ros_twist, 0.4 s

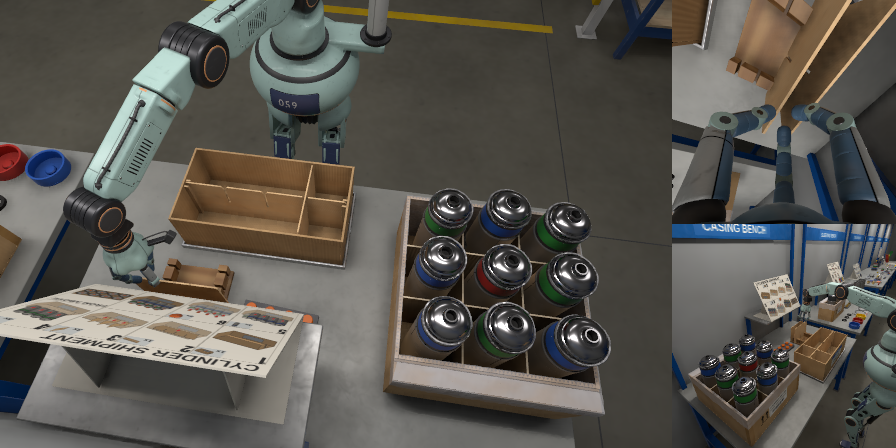R 693 -222 193, 10 0 -99, 99 2 10, 22, tips 0 -19 146, 16 9 146, -16 9 146. Base. Camera 962 260 1083, -47 -7 -88, -16 99 0

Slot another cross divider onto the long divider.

twist: {linear: {x: 0.002, y: -0.002, z: -0.075}, angular: {x: 0.01, y: -0.01, z: 0.00}}
gripper: {position: 0.022}
thumb: {thumb_x: 0.000, thumb_y: 0.000, thumb_z: 0.000}
index: {index_x: 0.000, index_y: 0.000, index_z: 0.000}
middle: {middle_x: 0.000, middle_y: 0.000, middle_z: 0.000}
cmd_vel: {linear: {x: 0.000, y: 0.000}, angular: {z: 0.000}}
